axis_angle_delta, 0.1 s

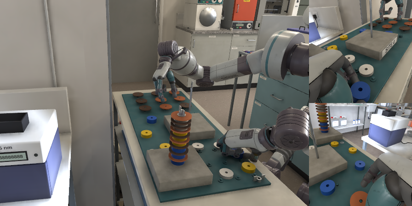R 581 -465 70, -5 42 -91, 99 13 0, 44, tips 22 14 154, 22 102 155, 8 54 93. L 666 -25 11, -36 -22 -91, -47 88 -3, 20, tips 24 -29 133, 25 -85 135, 8 -54 89. Camera 1363 349 506, -60 -70 -39, -77 64 3

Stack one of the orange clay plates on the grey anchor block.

right position: 0.0 0.0 0.0; gripper: 4.3; thumb: 0.0 -0.1 0.0; index: 0.0 0.0 0.0; middle: 0.0 0.0 0.0
left position: -0.1 0.0 1.1; gripper: 0.5; thumb: 0.1 -0.3 -0.1; index: 0.1 0.3 -0.1; middle: 0.0 0.0 -0.4
